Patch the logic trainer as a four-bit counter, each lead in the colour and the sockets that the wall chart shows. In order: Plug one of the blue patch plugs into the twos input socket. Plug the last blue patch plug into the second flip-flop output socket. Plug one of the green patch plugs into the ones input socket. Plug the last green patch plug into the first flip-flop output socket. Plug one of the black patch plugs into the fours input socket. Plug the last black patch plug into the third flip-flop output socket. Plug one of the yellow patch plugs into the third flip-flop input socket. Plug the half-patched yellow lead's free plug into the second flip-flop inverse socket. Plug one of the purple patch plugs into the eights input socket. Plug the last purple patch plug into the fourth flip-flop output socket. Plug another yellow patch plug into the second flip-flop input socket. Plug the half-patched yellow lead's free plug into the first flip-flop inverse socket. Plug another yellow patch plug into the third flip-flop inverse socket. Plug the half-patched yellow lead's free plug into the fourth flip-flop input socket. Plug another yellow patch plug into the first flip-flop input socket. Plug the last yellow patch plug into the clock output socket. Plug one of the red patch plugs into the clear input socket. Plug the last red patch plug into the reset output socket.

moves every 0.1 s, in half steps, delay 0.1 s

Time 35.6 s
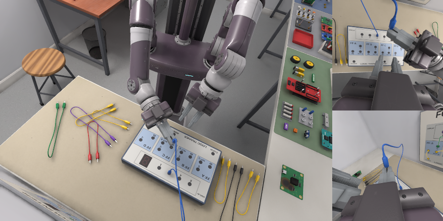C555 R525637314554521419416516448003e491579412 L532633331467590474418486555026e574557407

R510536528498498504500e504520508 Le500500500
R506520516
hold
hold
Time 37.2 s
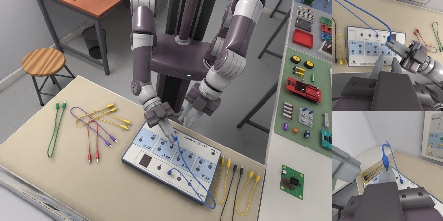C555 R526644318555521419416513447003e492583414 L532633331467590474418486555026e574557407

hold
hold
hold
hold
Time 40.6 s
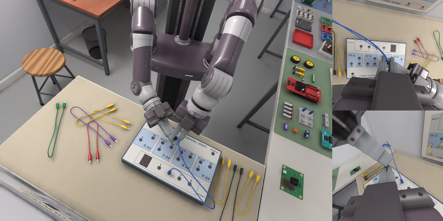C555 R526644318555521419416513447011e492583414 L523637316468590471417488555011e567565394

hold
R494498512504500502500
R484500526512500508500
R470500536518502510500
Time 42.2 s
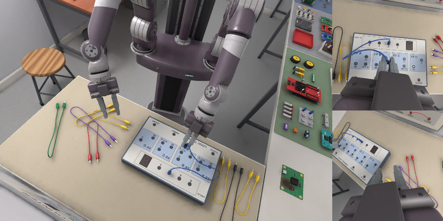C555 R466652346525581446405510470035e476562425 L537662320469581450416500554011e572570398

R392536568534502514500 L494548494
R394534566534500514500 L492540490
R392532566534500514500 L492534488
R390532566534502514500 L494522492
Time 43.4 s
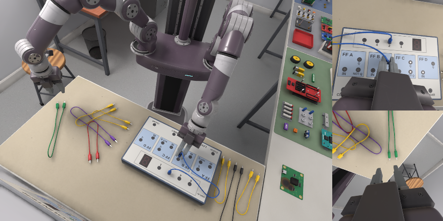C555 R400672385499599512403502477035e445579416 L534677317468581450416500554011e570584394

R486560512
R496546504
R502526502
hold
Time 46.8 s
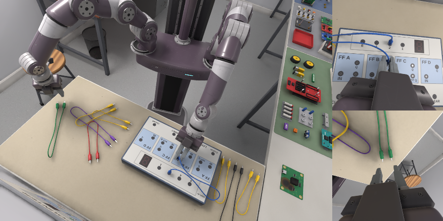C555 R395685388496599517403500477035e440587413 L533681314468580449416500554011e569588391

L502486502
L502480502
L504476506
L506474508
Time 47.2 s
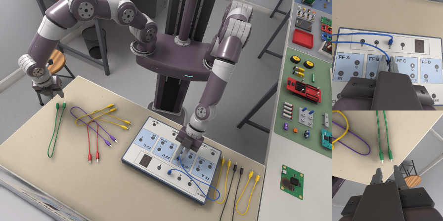C555 R395685387496598517403500477035e440587413 L533681314468581451416500554011e569586391

L506494510
L504500502
R502500498
hold
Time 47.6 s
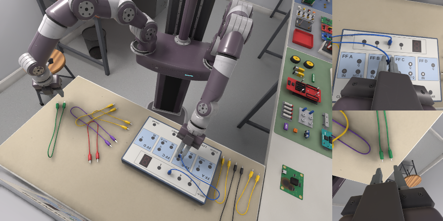C555 R395685388496598517403500477035e440587413 L533677315468581450416500554011e569584393

hold
hold
hold
L504500502
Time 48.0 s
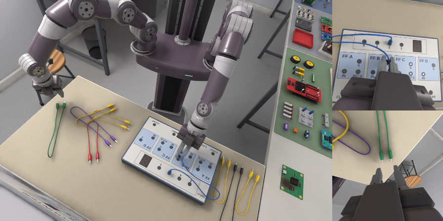C555 R395685388496598517403500477035e440587413 L534677315468581450416500554011e569584393

hold
hold
hold
L500506502
L500512500
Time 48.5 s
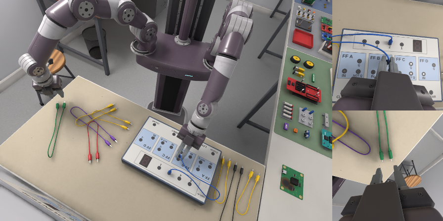C555 R395685388496598517403500477035e440587413 L534677315468581450416500554011e569584393

L498512494
L498510492
L498506492
L498506494
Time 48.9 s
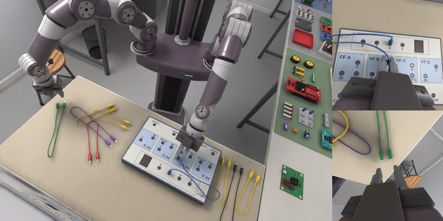C555 R395685388496598517403500477035e440587413 L533680314468581450416500554011e569587391

L500514494
L500522496
L502522498
hold
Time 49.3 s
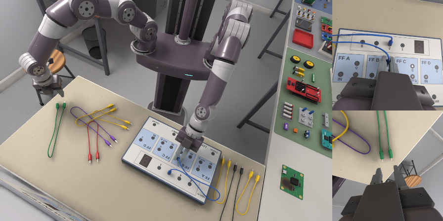C555 R395685388496599517403500477035e440587413 L533681314468580450416500554012e568588391

hold
L502506502
L502492504
L502486504
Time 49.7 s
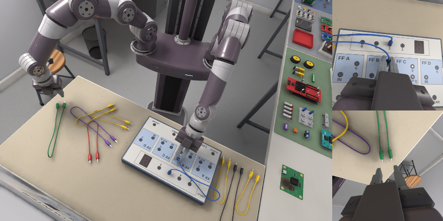C555 R395685388496598517403500477035e440587413 L532681314468580450416500554011e569588391

L504482504
L506484510
L508488514
hold
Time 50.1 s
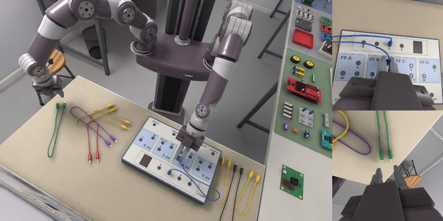C555 R395685388496598517403500477035e440587413 L533678315468581450416500554011e569585392

hold
hold
L502498502
hold
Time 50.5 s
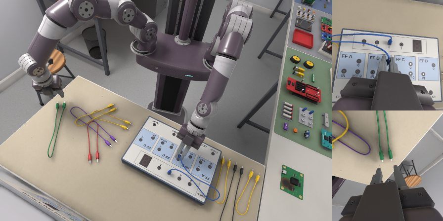C555 R395685387496598517403500477035e440587413 L533678316468581450416500554011e569584393

L502494502494500504500
L504492502488500508500
L506494502482500512500
Re500500498 L504496504480502514500e520550548
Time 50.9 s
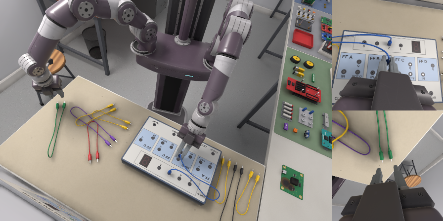C555 R395685387496598517403500477035e440587413 L534677316465576446416500554011e571587397

L502500508480502514500e514528528
L500502508484502512500e508508510
Re498502498 L506498500486498508500e502492494
L508496498490498504500
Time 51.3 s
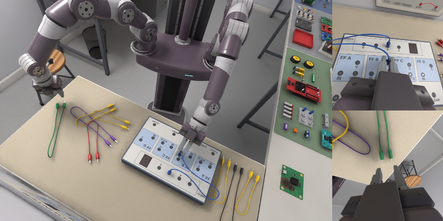C555 R395685388496598517403500477035e440587412 L533676317457565437417499555011e574594404

hold
L504498502
hold
L502500500
Re500502500 L502508498e496500488
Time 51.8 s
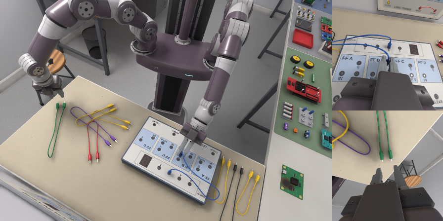C555 R395685388496598517403500477035e440587413 L534676316457562434416500554011e574593403

L502514496e494506484
L500512492e494508486
L498504492e494506488
L496502492e494504488
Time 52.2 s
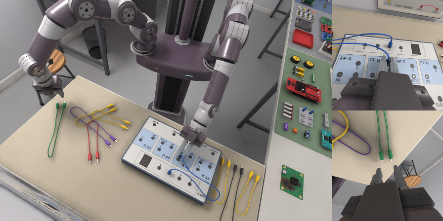C555 R395686388496598517403500477035e440587413 L534679315458562434416500554011e573594400

L498506494e496506490
L502516500e496508490
L504522502
hold
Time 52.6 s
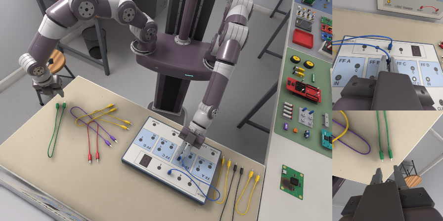C555 R395685388496598517403500477035e440587413 L533679314457561434416501554011e573595398

hold
hold
hold
L504508504
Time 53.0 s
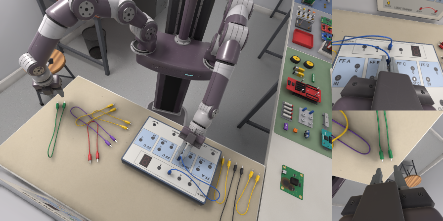C555 R395685388496598517403500477035e440587412 L533679314457560433416500555011e573595398

L502494502
L502486502
L504482506
L508484518
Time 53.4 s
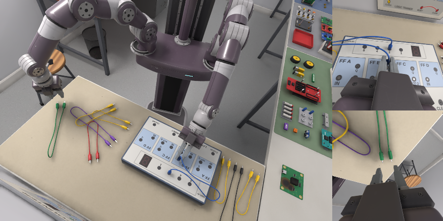C555 R395686387496598517403500477035e440587412 L533678313458562434416500554011e573593399

L510488528
Re500504498 L506492520e502486508
L504498508e498492498
hold
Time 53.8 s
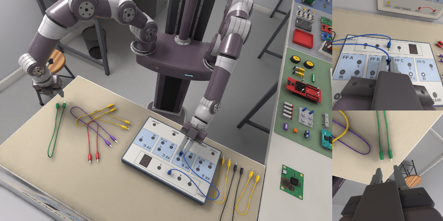C555 R395685388496598517403500477035e440587413 L535675317458562434416500554011e574590402

hold
hold
hold
L500504498
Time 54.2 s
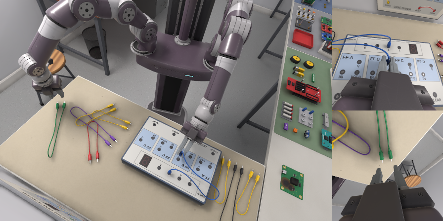C555 R395685387496598517403500477035e440587413 L535676317458562434416500554011e574590402

L498508492
L498510490
L498508492
L500504498
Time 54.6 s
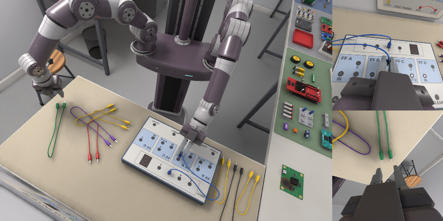C555 R395685387496598517403500477035e440587413 L534677316457562434416500554011e573592400

hold
L502498502
hold
hold
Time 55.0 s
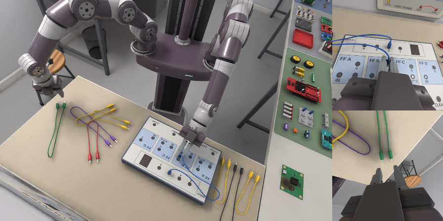C555 R395685388496598517403500477035e440587413 L534678315458562434416500554011e573592400

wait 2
L502500502
L502502502
L502506502
L502508502
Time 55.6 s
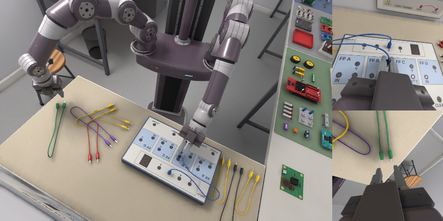C555 R395685388496598517403500477035e440587413 L534679315458562434416500554011e573593399

L502512502
L502516502
L504514502
hold
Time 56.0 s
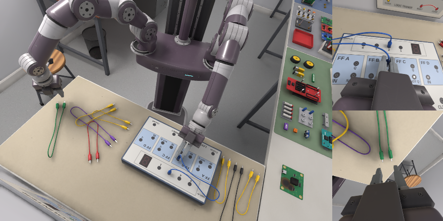C555 R395685388496598517403500477035e440587413 L533680315457561434416500554011e573595399

hold
hold
L504516504
L504526504e496514490
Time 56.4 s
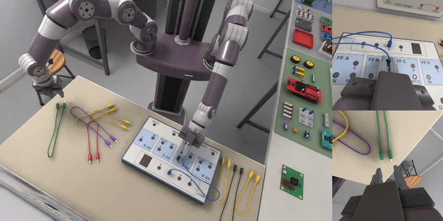C555 R395685388496598517403500477035e440587413 L533681315457561434416500555011e573595399

L504530502e494510486
Re500502500 L502530502e494504482
hold
hold
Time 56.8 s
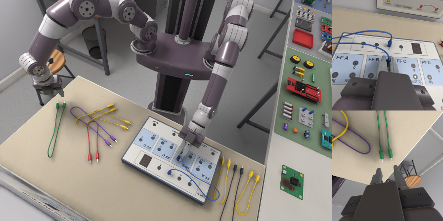C555 R395685388496599517403500477035e440587413 L533682315457560432416501554011e572596398

hold
hold
L504530504
L506532506
hold
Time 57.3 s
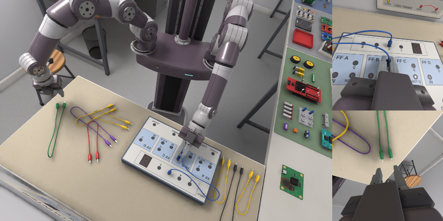C555 R395685388496599517403500477035e440587413 L533682315456559432416501555011e572596397

hold
hold
hold
hold
L504512504
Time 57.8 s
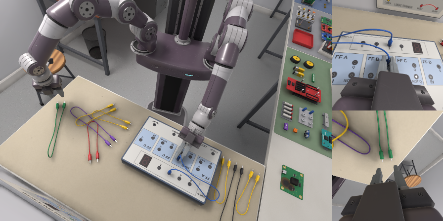C555 R395685388496599517403500477035e440587413 L533683315456559432416500555011e572596397

L504502504
L504500504
hold
hold
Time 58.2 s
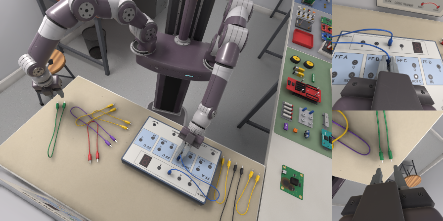C555 R395686387496598517403500477035e440587413 L533683315457561434416500555011e572595397

hold
R510512506500506500484 L504500504502500498513
R518524510500510500500
R520532512500512500500
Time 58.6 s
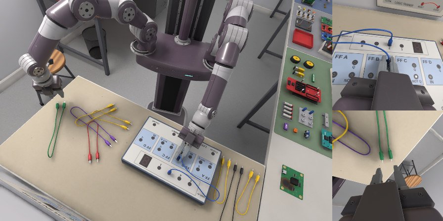C555 R396686388496598517402500479030e440587413 L534683315457561434416500555013e572595397

R516534510500510500500 L502496502
R512532510500506500500 L508490512
R506528508 L514480522
R504522506 L522472532
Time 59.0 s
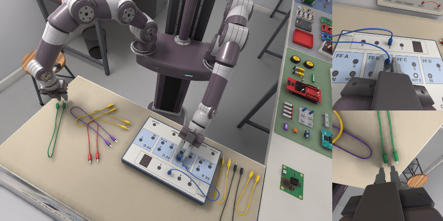C555 R399694390498598518401500485019e439590412 L534682316458562434416500555024e573594398

R504520506 L524470536
R502512504e498510498 L522474532e510466516
L518480524
L510488512
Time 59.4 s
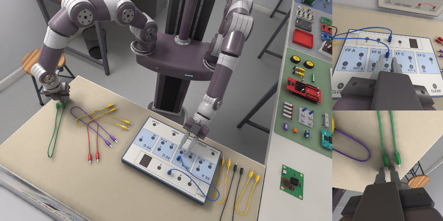C555 R399699391498598518401500486019e438593411 L539676323458562434416500554024e575587404

hold
hold
hold
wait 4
R502498502500502500481 L506486508500500500540
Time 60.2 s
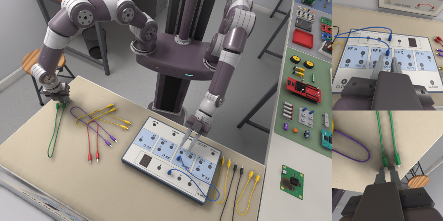C555 R399699391498598517401500486019e438593411 L540675325458562434416500554024e576585405

L510472516500500500540
L516456524500500500540
R502494502 L518444528502500500530
R502478502 L504444518506502498500
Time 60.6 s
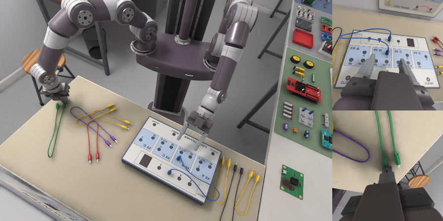C555 R399699391498598517401500487003e438593411 L541669327458562434416501555069e577581409

R502460500 L482454500510504494500
R502440500498502502500 L456472476516506488500
R500428498494506504500 L438486460520510486500
R496424494486514508500 L442496460518508488500
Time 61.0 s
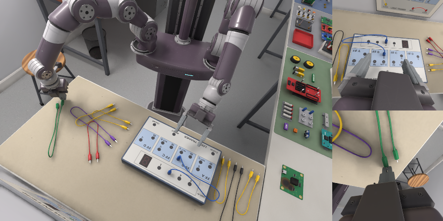C555 R399691391497599517401499487003e440588413 L537660328459569440418501557090e575570408

R494424492480524512500 L452496464514506490500
R494418492468536514500 L462494472510506494500
R490402488454550518500 L470494478508506496500
R486388484442558518500 L480492484504504498500
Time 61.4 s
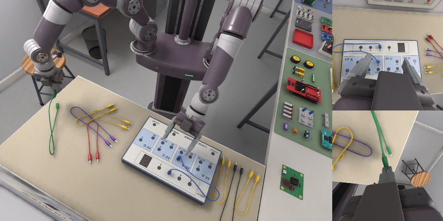C555 R398677389492600506400492501003e447575421 L527660321463579451420500561090e567565393

R486384482438558514500 L492492492
R486380484438552510500
R486380486444542508500
R484380486450532506500 L502496498500500500500
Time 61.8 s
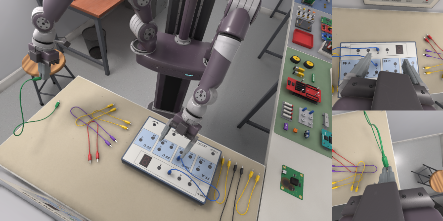C555 R394650385473590466414493550003e460562435 L523660318463581454422500562090e565565391

R484376484458522506500
R484374484464516508500 L502498500
R482372486468512508500
R484370486470510508500
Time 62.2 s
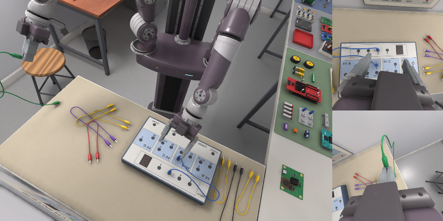C555 R391627382462576447424507564003e471556443 L523660318463581454422500562090e565565390

R484372486470508510500
R484374486470508510500
R486380486472506508500
R492386486474504506500
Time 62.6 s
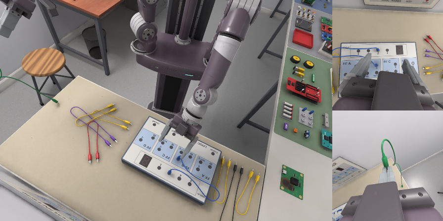C555 R387596378452558433428519567003e476554446 L523660318463581454422500562090e565565390

R502396486476500504500
R508408486480496502500
R512424484486494502500
R516438484490492500500
